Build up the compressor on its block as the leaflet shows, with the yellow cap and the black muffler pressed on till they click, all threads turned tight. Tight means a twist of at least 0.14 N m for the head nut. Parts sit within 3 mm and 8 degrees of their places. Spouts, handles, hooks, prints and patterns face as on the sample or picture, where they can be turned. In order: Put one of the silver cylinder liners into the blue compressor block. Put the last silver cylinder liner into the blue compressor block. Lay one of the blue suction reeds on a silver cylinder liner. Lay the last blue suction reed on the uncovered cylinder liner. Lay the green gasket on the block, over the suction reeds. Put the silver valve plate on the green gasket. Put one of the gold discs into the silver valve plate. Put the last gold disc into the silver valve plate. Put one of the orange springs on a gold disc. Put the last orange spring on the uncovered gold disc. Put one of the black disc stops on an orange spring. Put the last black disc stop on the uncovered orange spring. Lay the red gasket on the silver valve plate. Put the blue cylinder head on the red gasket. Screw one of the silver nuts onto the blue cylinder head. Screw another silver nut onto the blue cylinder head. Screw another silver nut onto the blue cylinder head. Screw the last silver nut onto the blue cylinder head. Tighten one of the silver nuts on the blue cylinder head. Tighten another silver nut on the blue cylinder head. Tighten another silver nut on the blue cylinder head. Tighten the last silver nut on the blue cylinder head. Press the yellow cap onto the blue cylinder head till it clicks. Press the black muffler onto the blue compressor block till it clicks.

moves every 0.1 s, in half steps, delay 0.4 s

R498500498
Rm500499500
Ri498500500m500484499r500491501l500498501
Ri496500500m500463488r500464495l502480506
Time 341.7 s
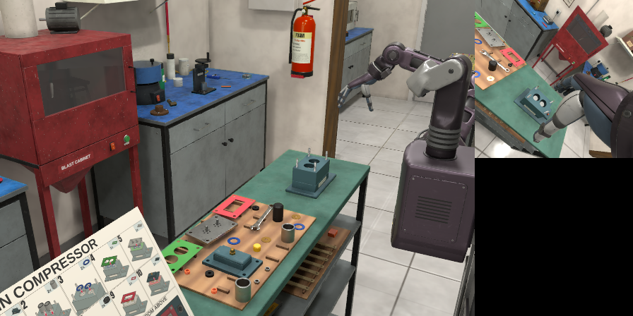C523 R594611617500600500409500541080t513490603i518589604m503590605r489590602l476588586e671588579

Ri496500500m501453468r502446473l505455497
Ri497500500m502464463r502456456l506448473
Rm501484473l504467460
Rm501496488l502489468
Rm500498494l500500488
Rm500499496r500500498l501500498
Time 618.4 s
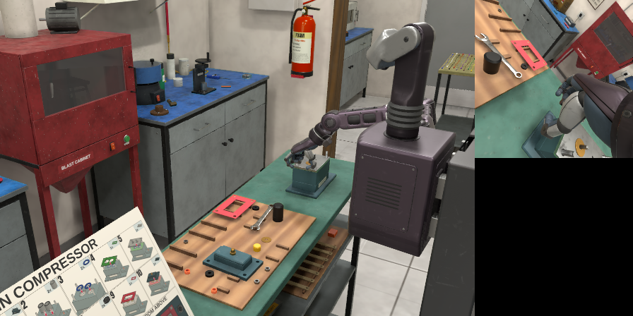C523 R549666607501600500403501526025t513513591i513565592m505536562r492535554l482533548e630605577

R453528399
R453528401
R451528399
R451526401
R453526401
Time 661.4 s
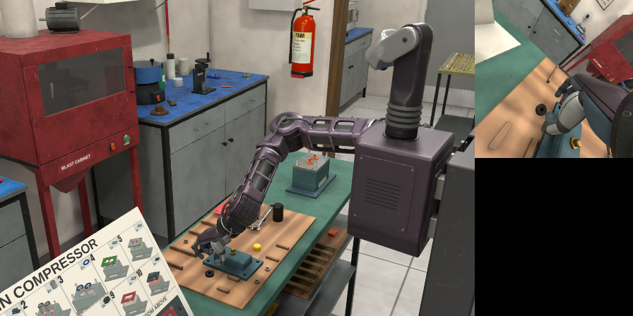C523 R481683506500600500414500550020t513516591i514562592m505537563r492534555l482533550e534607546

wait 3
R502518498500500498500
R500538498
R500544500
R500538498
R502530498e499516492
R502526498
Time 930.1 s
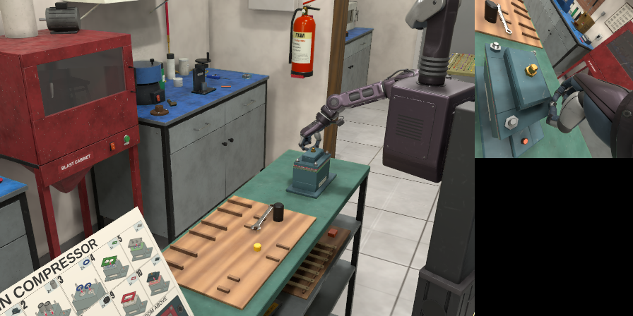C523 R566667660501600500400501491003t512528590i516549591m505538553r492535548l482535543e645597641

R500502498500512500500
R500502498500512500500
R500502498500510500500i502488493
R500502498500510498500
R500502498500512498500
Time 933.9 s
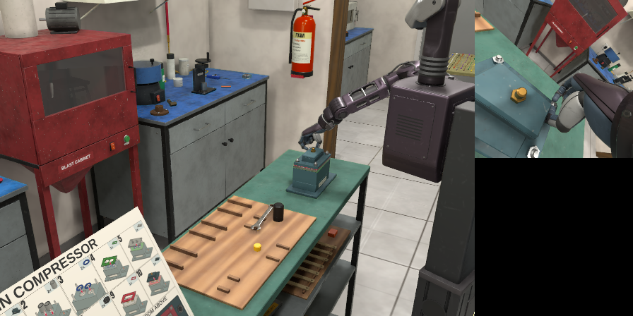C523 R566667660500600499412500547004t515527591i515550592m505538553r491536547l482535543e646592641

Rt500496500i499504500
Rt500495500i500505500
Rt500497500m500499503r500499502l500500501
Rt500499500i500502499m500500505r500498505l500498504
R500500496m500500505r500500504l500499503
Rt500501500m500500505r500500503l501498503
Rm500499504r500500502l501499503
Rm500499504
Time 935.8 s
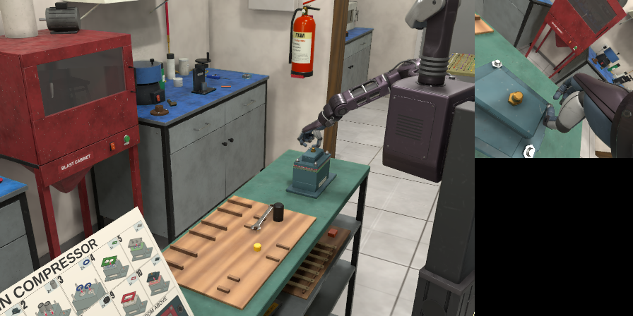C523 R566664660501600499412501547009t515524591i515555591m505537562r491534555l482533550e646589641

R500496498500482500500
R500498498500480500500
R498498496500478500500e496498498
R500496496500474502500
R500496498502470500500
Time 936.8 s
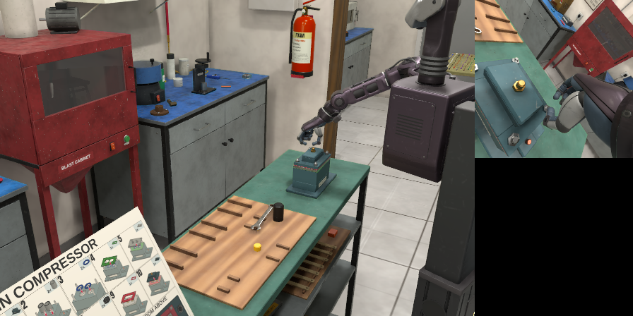C523 R566662660501600500400501509009t515524591i515555591m505537562r491534555l482533550e646590641

R500496496500466500500
R500496498502468500500
R500498498502474500500
R500498498500482500500
R500498498500490500500
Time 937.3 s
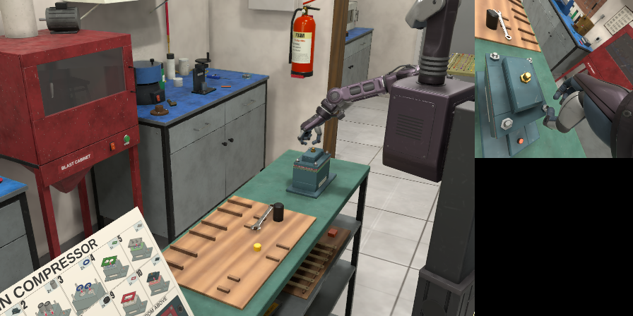C523 R566661660501600500402501479009t515524591i515555591m505537562r491534555l482533550e644596641

hold
R500498496
hold
hold
hold
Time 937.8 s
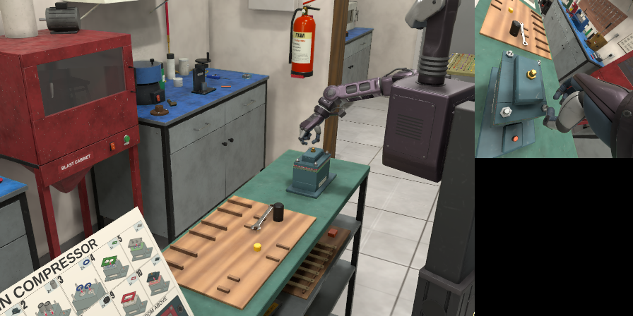C523 R566661660501600500407501463009t515524591i515555591m505537562r491534555l482533550e642598641

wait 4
R500500498500492500500
R500502498500484500500
R500504496500476500500
R500504496500472500500e476504498
R500504498500468500500
R500504498502466500500
R500506496502466500500
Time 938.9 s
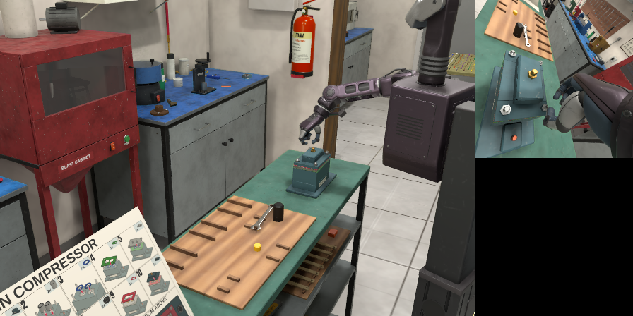C523 R566661660501600500409501458009t515524591i515555591m505537562r491534555l482533550e641599641

R500504496500466500500
R500506496500466498500
R500508496500468498500
R500508498502474500500
R500510498502480500500
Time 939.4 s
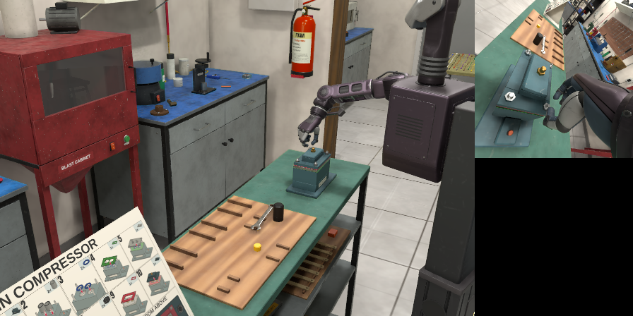C523 R566663660500600501426501433009t515524591i515555591m505537562r491534555l482533550e631601639

R500514498500488500500
R500518498
R500512496
hold
R500498498502500500500
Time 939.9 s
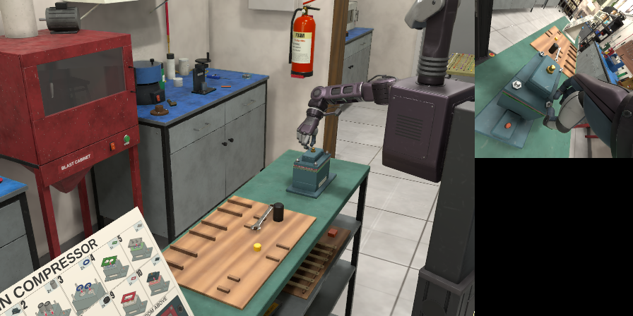C523 R566665660500600501443501418009t515524591i515555591m505537562r491534555l482533550e624604637

R500498498
hold
Rt500504500i500495500
hold
Rt500504500
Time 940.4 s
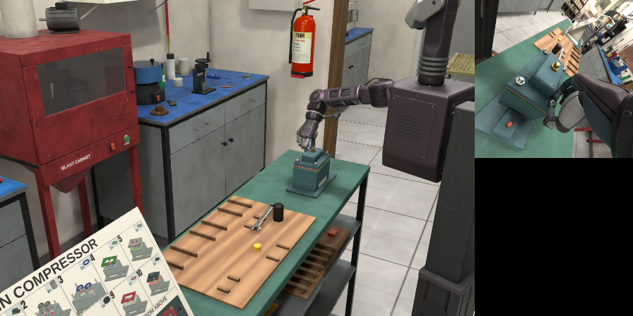C523 R566668660500600501445501417009t515524591i515555591m505537562r491534555l482533550e621605636

Ri501495500
Rt500500499i500497499
Rt501507495i502491495m500500498r500500499l500501499
Rt502514491i503486490m500500497r500500498l501500498
Rt502516491i503485490
R502498498500506500500t502517491i503483490m500500497r500500498l501501498
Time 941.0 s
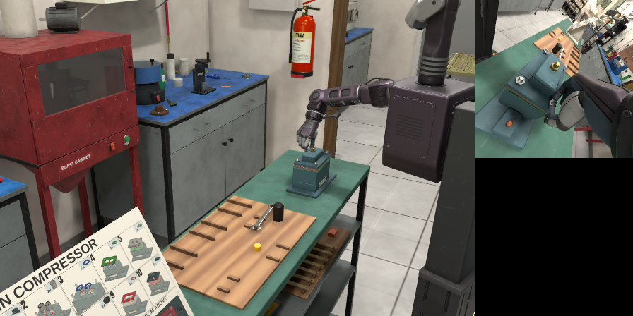C523 R566668660500600501445501417003t515528590i515549591m505537562r491534555l482533549e622605637

R502498498500520500500m500500497r500500498l501500498
R502500498500530500500t502517490i503483489r500500498
R502500498500534500500m500500497r500500498l500500498e543490511
R502500498500534500500t503516490i503484489r500500498l500500498
R500500500500534500500t504515491i503485490m500500498r500500498
R500500500500536500500t504515492m500500498r500501498l500501498
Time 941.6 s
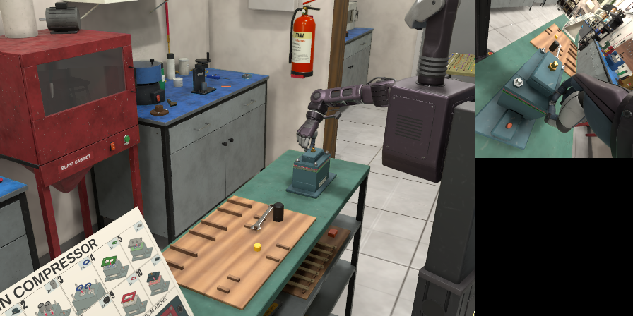C523 R566667660500600501438501422002t514528590i516549592m505537557r491534552l483533547e624605637

R500500500500536500500t505514492i503486491r500501498
R500500500500536500500m500501498
R500500502500536500500r500501499l500501499
R502500500500530500500r500501499
R502500498500522500500i503487492
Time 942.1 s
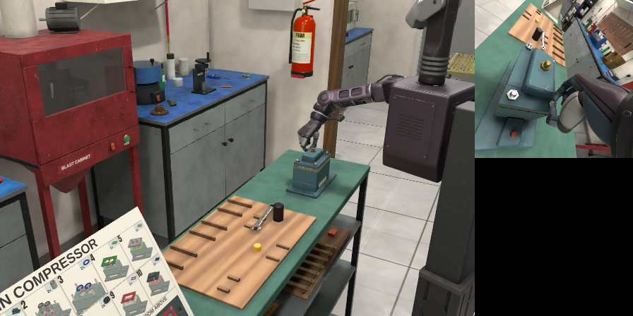C523 R566667660501600501416501445002t511528590i515549592m505537554r492535549l482534544e635603640

R502500496500516500500e514490501
R502500496500512500500
R502500496500512500500
R502500496500512500500
R502500496500516500500
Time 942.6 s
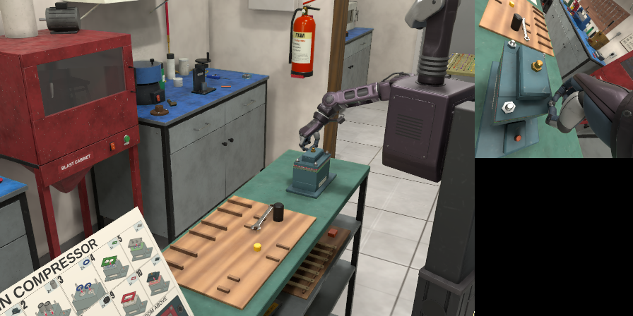C523 R566667660501600501406501465003t512528590i515549592m505538553r492536547l482535543e641601640

R502500496500524500500
R504500496500532500500
R504500494500534500500e510472503
R501500492500526500500
R501500492500514500500t506513493
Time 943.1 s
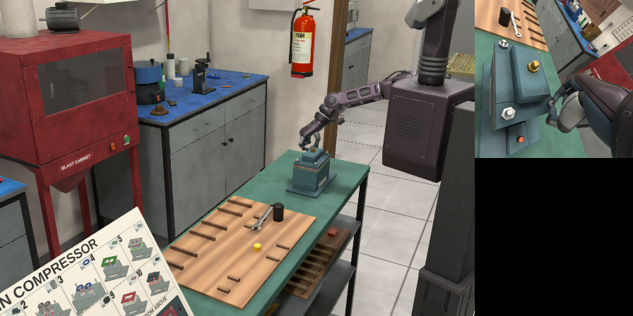C523 R566667661501600500402501478003t512528590i515549592m505538553r492536547l482535543e643599641

hold
hold
R500498496500500500500
hold
hold
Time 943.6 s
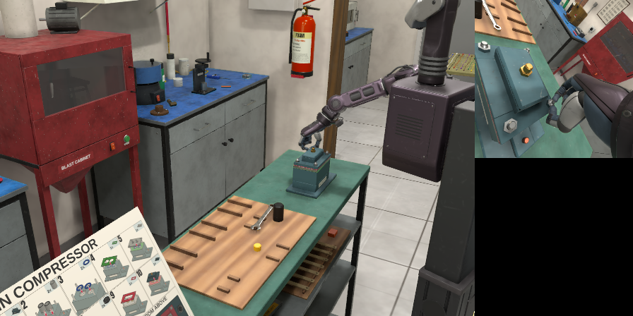C523 R566667661500600500400500497002t512528590i515549592m505538553r492536547l482535543e645595641

hold
Rt505512494i502490494
Rt502505498i501496498
Rt500499500i500501500
Rt500497500i500503500
Rt500494501i499505500
hold
Rt500498500i499504500m500499502r500500501l500500501
Rt501500499m500499506r500499504l501498502
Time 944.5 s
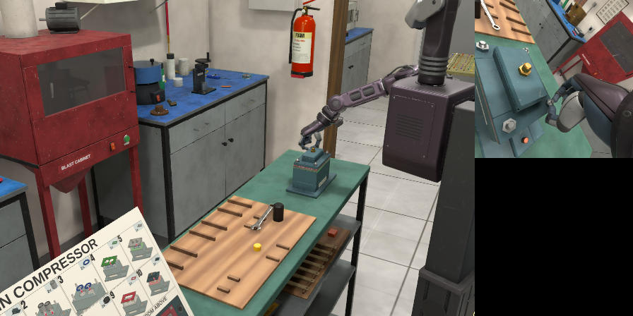C523 R566667661500600500400500497003t513528591i515549592m505538553r492536547l482535543e645595641

Rt501501499m500498506r500499503l500498504
R500498496m500499506r500499505l500499503
Rm500500504r500499504l500500502
Rm500501503r500499504l500501503
Rr500500502
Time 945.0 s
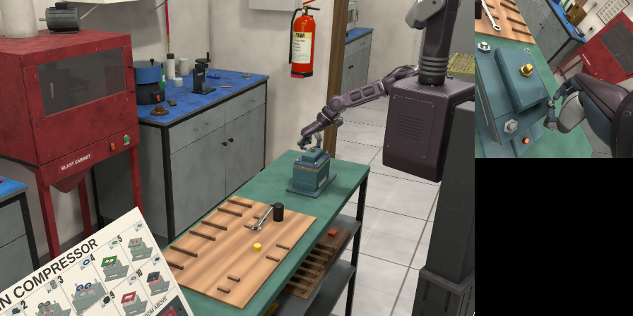C523 R566667661500600500400500497009t514523591i514555592m505536556r492535550l482534544e644595641

Rr500500502l500500501
R500492498m500500501r500500501l501499502
R500480496502498498500
R500470496502496498500l500500501
R500476496500490500500
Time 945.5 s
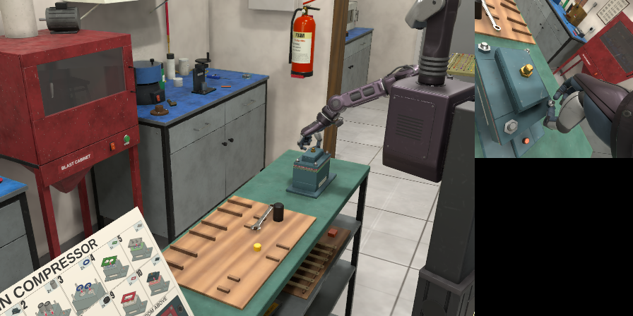C523 R566667661500600500400500497009t514524590i514555592m505536562r492534555l482534549e645595641

R500486496500486500500
R500492498500482500500
R498494496500480500500l500499500
R500494494500476500500
R500494494500474500500
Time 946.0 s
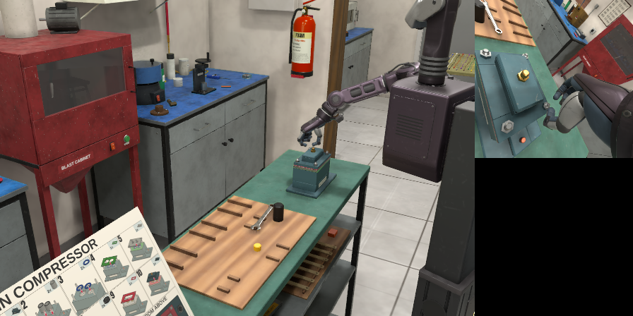C523 R566663661501600501400501493009t514524590i514555592m505536562r492534556l482533550e645593641

R500494496500474500500
R500496496500478500500
R500496496500482500500
R500496496500488500500
hold
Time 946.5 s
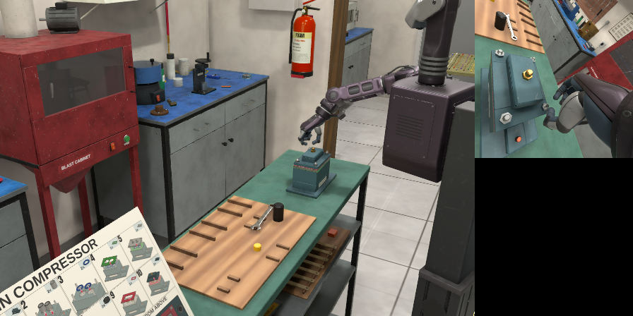C523 R566662660501600501404501473009t514524590i514555592m505536562r492534556l482532550e643596641

hold
hold
hold
hold
hold
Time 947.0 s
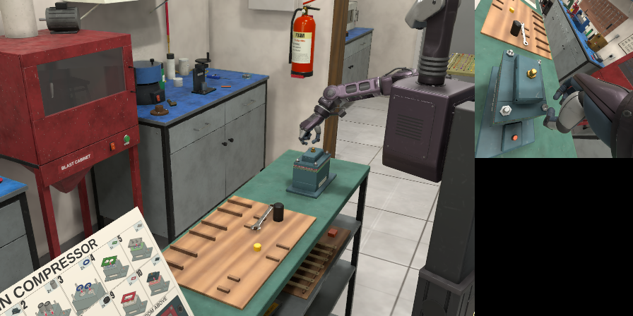C523 R566661660501600500407501462009t514524590i514555592m505536562r492534556l482532550e642597641

hold
R500500496500492500500
R500502496500482500500
R498504496500474500500
R498504498502468500500
R500504498500464500500e462506497
R502506496500464500500
R500506496500464500500
R500508496502466500500
R500508498502470500500
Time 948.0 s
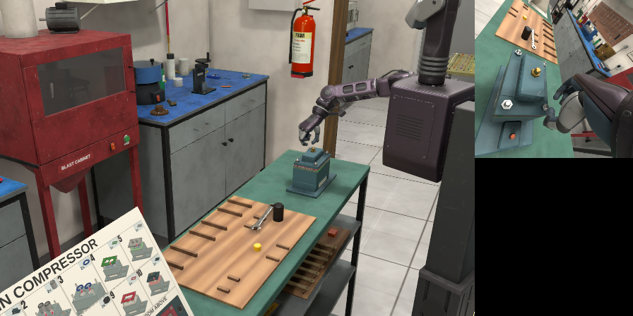C523 R566662660501600501416501445009t514524590i514555592m505536562r492534556l482532550e636600640

R500510498500476498500
R500516496500486498500
R500520496500494500500
R500514496502498500500
hold
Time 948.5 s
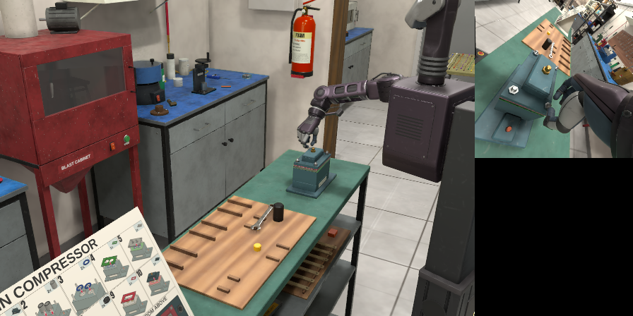C523 R566664660500600501436501423009t514524590i514555592m505536562r492534556l482532550e626602638

hold
hold
Rt501505500i501495500
hold
Rt500504500i500495500
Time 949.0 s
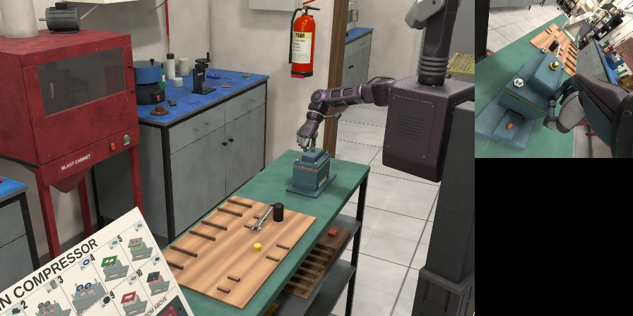C523 R566668660501600501439501420009t514524590i514555592m505536562r492534556l482532550e624604637

Rt500498500i500499500
Rt500503498i501495497m500500499r500500499
Rt501510494i502489493m500500497r500500497l501501498
Rt502517490i503485489
Rt502516491i503486491m500500497
R500498498500506500500t502518490i503484490m500500497r500500498l501500498
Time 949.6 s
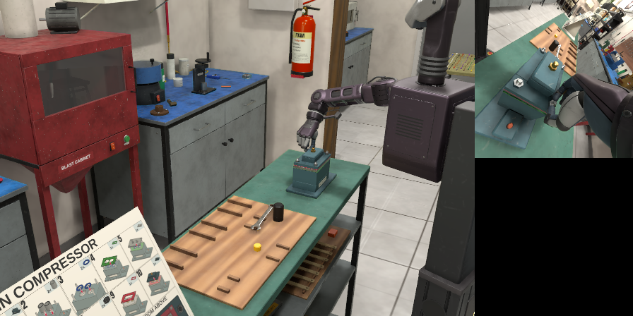C523 R566668660501600501439501420004t515526591i515551592m505536562r492534556l482532550e624604637

R502498498500520500500r500500498
R502498498500530500500m500500497r500500498l500500498
R502498498500534500500r500500498l500500498
R500500498500534500500
R500500498500534500500t503516490m500500498r500500498l500500498e536488506
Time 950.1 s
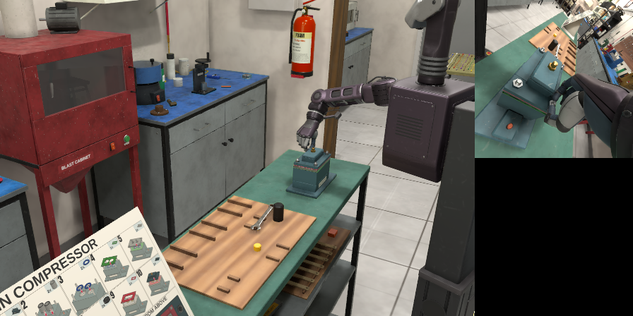C523 R566667660501600501435501424002t515528590i516549591m506536557r492534552l483533547e626604638

R500500498500534500500
R500500500500534500500
R500500500500530502500t506516490i502485490m500501499r499501499l500501499
R500500500500522502500
R500500500500516500500t507516491i502485491m500501499
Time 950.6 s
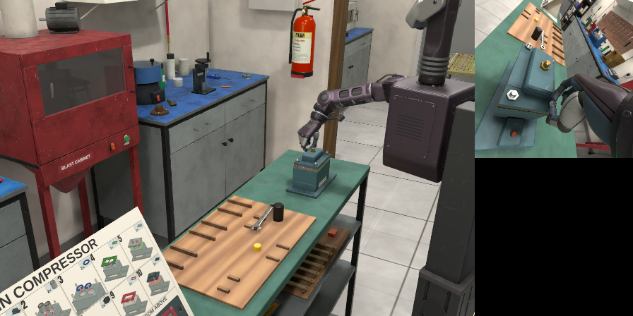C523 R566667660501600501416501446002t512528590i517549591m506536554r492534549l482533544e635602640

R498500502500512500500r500501499l500501499
R498500502500512500500t508516491
R498500502500512500500i503486491r500501499
R498500500500496500500
hold
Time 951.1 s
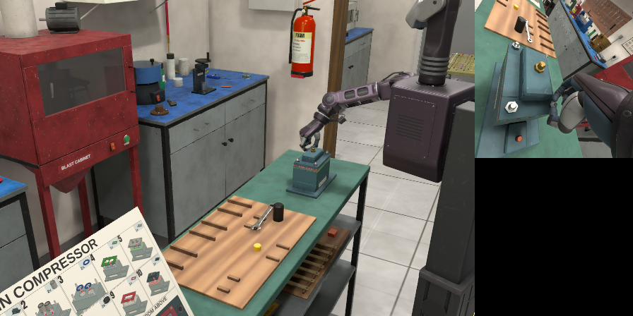C523 R566667659501600500408501462003t510528590i516549592m506538553r491535548l482534543e640601640

R498500500
hold
hold
Rt505509496i502492496
Rt500501500i500499500
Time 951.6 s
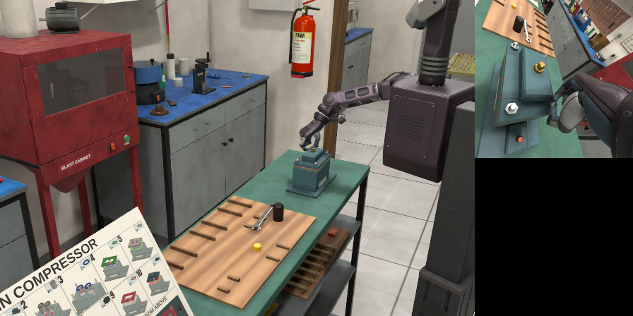C523 R566667659501600500408501462004t511527591i515549592m506538553r492535547l482535543e640601640

Rt500498500i500502500
Rt499495500i499505500
hold
Rt500498500i499504500m500500501r500500501l500500501
Rt502500500m500499505r500498503
Rt503501500m500500505r500499505l500498504
Rm500500505l500499503
Rt502500500m500500505r500500502l501499505
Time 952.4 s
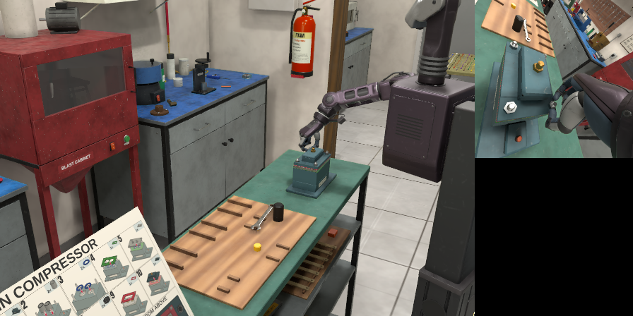C523 R566667660501600500408501462010t511523591i515554592m506538553r492535547l482535543e640601640

Rr500500502l501499503
hold
Rr500500502l500500501
R500494496m500500501r500500502l500500501
R500474496l500500501
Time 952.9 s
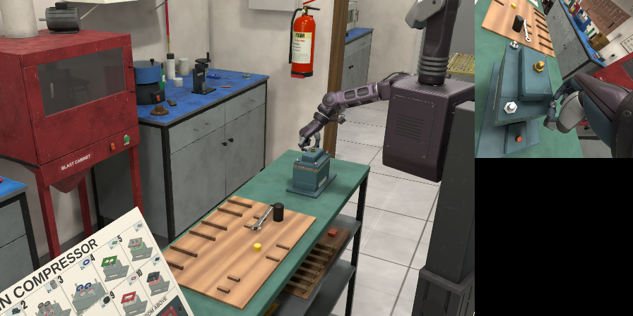C523 R566667660501600500408501462010t514524591i514555592m506537561r492534552l482533548e640601640

R501452490502498500500t500499500i500501500
R501442462506492502500r500500501
R501448428510484503500
R501462400513478507500e538462501
R500478386515474509500
R500502384515474509500
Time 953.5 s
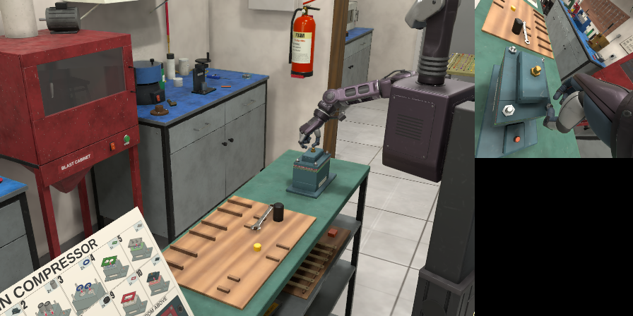C523 R566663659501600501408501461010t514523591i514555592m506537562r492534555l482533550e642598641

R501520396513476509500
R501530426506482506500
R501530458502490504500
R499520482
R499508492500498500500
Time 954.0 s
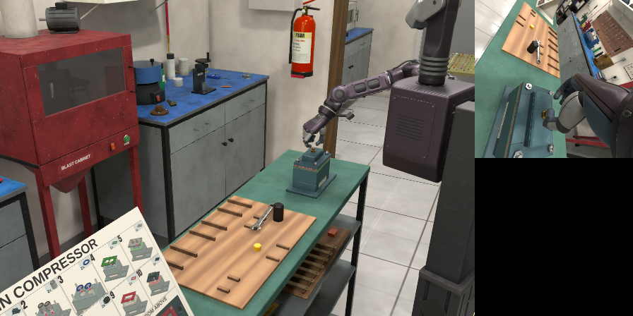C523 R566656634493599513417502444011t514523591i514556592m506537562r492534555l482533550e649591641

hold
hold
hold
hold
hold
